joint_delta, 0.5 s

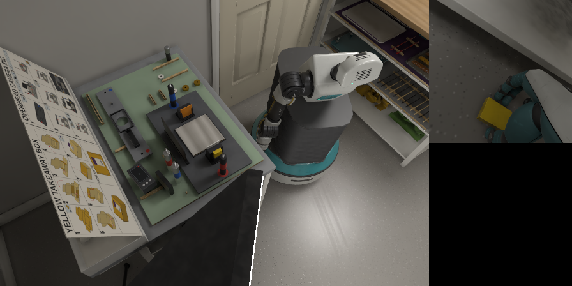R joints 26 11 31 128 28 -56, 253 -354 16, -1 5 -100, 25 -97 -6, 43, tips 15 18 124, 24 76 125, 6 76 125, -10 40 66, -21 39 60. Torso joints 14. Base. Camera 1086 -600 1948, -52 4 -85, 9 100 -1

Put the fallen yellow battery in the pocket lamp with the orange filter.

R527490452431502561501t500500500i500500500m500501500r500500500l500500500 B500500500
